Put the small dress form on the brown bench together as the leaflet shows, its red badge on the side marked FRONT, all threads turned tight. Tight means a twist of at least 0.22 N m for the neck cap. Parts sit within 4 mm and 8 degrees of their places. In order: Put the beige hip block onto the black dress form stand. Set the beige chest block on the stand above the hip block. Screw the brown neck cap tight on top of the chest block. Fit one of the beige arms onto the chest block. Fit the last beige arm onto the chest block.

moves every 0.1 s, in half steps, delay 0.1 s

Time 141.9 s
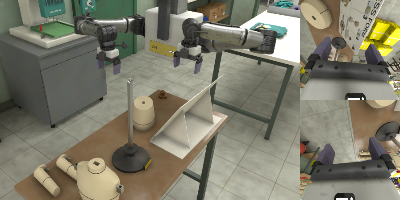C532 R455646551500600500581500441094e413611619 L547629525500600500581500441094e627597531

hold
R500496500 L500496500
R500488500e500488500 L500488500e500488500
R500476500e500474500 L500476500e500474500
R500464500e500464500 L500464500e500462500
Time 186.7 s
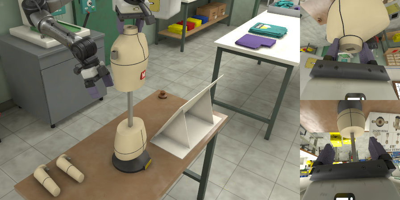C532 R459639486536592485537500593094e382576545 L486572477484594530409498458056e574529474

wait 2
L500526500
L500556500
L500576500
L500582498e499538494
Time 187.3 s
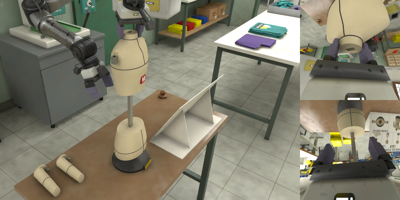C532 R459639486536592485537500593094e382576545 L486580477484594530409497459056e574534473

L500586498e495536495
L500586500e491534496
L500588500
L500584500
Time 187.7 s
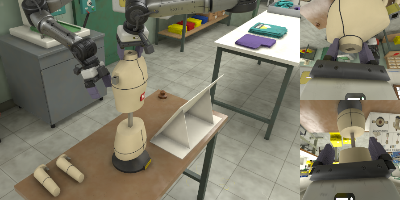C532 R459639486536592485537500593094e382576545 L486600477484594530409498459056e573543472

L500582498
L502574500
L500554500e492520498
L500534500
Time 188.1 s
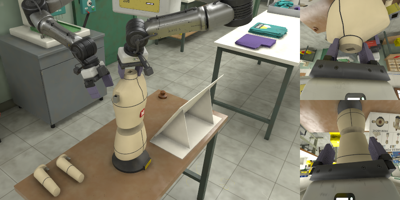C532 R459639486536592485537500593094e382576545 L486617477484594530409497459056e571551471

L500522500
L500518500
L500510498
hold
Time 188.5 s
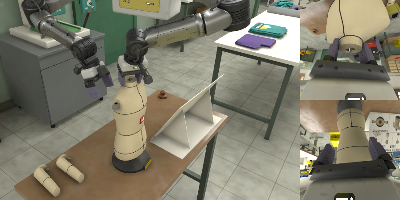C532 R459639486536592485537500593094e382576545 L486622477484594530409498458056e570553471

hold
hold
L500500500
hold
hold
L500500500500500500522
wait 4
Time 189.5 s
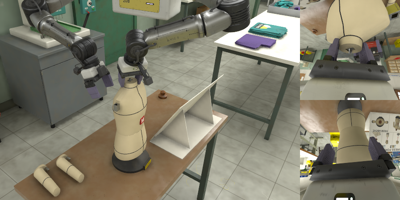C532 R459639486536592485537500593094e382576545 L486622477484594530409498458056e570553471

hold
hold
hold
R498486498 L500488500
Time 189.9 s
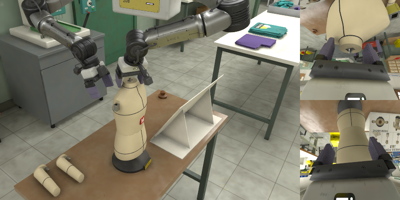C532 R459639486536592485537500593094e382576545 L486622477484594530409498458078e570553471

R497462495 L500462500
R494436490 L504442501
R490418488 L509436506
R491410486 L526446520
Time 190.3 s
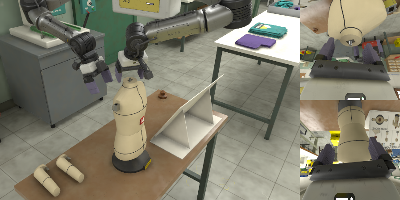C532 R458631485536592485537500593094e381572544 L486615477484594530409498459078e572550471

R490408488e489446494 L549460537e552474514
R492408488e491444494 L567480550e567482523
R491408486e493446494 L575492558e574494527
R492418488 L572500555e571500532
